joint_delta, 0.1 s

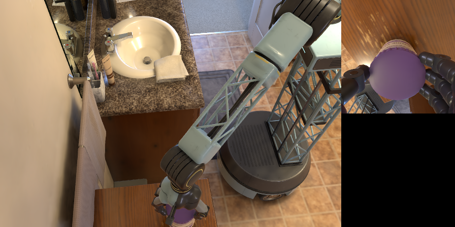R joints -52 64 -14 60 17 55 65, 680 664 219, 0 1 -100, 87 -49 0, 88, tips 0 -58 176, 30 41 178, 0 53 179, -30 48 178. Torso joints 819. Camera 739 998 1177, -6 -59 -81, -99 10 -1

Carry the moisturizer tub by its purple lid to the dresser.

R500497500501500500499485t500532496i500484497m500484499r500482498
